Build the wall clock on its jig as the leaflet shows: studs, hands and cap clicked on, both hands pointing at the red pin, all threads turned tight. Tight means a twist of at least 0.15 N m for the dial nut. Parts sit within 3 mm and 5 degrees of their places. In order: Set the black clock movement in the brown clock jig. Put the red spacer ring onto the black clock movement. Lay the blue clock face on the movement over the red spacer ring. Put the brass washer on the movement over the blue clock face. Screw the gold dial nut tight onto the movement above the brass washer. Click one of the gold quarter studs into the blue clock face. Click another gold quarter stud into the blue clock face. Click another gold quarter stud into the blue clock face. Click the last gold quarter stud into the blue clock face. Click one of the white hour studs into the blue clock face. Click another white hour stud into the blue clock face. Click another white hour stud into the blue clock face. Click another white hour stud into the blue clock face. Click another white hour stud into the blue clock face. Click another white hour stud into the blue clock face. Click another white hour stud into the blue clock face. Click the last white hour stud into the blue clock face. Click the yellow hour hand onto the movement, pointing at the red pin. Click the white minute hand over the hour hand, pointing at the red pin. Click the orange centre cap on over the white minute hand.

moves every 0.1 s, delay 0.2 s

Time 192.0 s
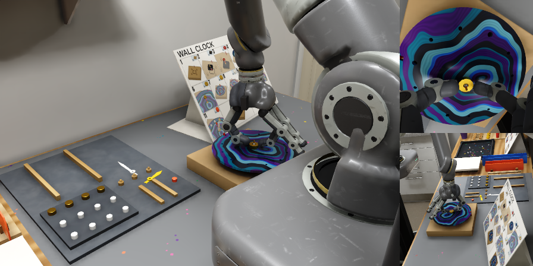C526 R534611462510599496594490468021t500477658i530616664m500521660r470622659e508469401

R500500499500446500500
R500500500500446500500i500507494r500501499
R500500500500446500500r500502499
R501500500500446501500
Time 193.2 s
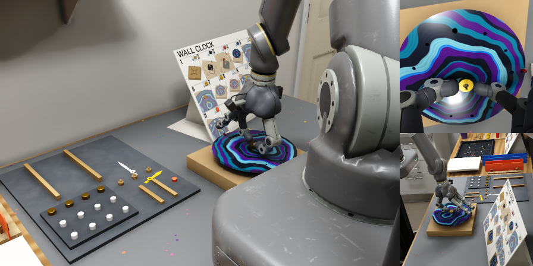C526 R533611462493599508433490574021t500477658i530616665m500521660r470621660e554460404

R501501500499447500500i500506495
R500501501499448500500
R500501500499448500500i500505496
R500500500500448501500i500505496
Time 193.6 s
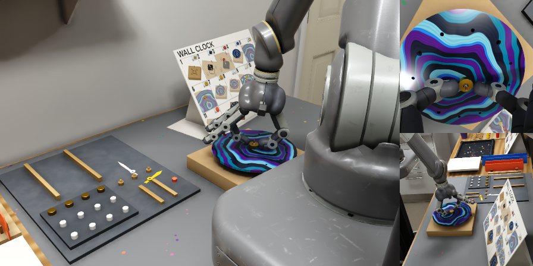C526 R533611462490600501401490511021t500477658i530618663m500521660r470622659e564463406

R500500500500448501500i500505496
R500500500500446500500i500504496
R499501500500445500500
R499500500500446500500i500503497
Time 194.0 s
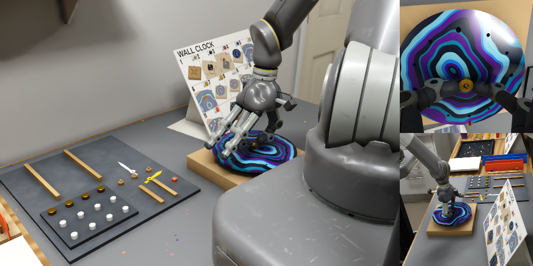C526 R534611462493599493431490428021t500477658i530622659m500521660r470623659e575470409

R500500500500446499500i500505496
R500500500500447499500
R499500500500462500500i500503497
R499500500500481500500
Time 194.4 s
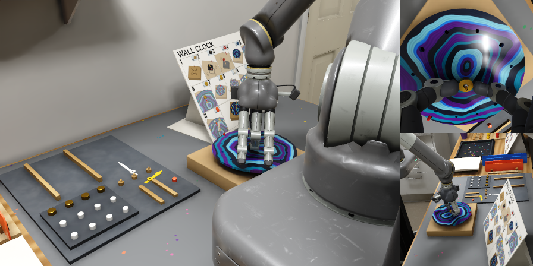C526 R534611462500599490497490401021t500477658i530623658m500521660r470623659e577474412

R500500499500490500500
R500500499500493500500
R500500500500493500500
R500500500500493500500e503503502
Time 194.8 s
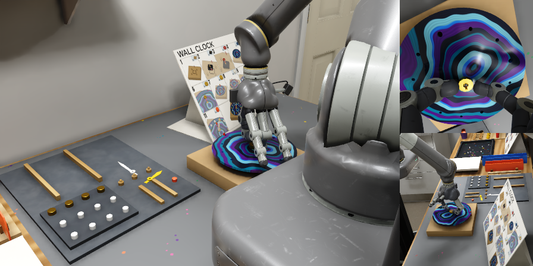C526 R534611461503599490529490405021t500477658i530625657m500521660r470623659e577475412

R499501499500492500500e513510503
R500501499500492500500e524519503
R500502497499492500500e539534505
R500501499500493500500m500496500r500502498e548547505
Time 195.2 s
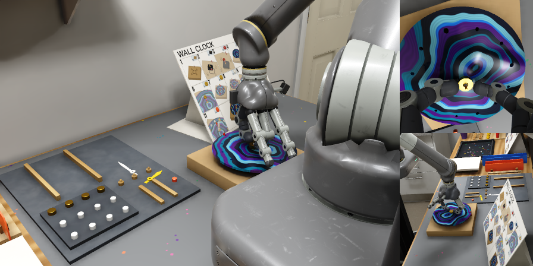C526 R533611461504599490539490409021t500477658i530625656m500521660r470623659e580477413

R501499502m500495500e534536503
Rm500495500e513515501
Rm500498500
Rt500502499i500498502m500497498r500502498
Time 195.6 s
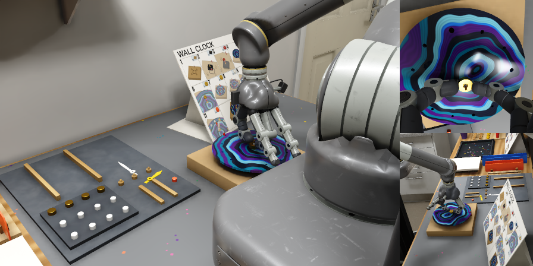C526 R534611462504599491546490412018t500476658i530625656m500518660r470622659e596492414

Rt500503498i500493506m500495497r500498502
R500501500500501500500i500493506r500495504
R500500500500514500500t500503499i500492506r500493505
R500500500500531500500i500492506m500495498r500494505e505503498
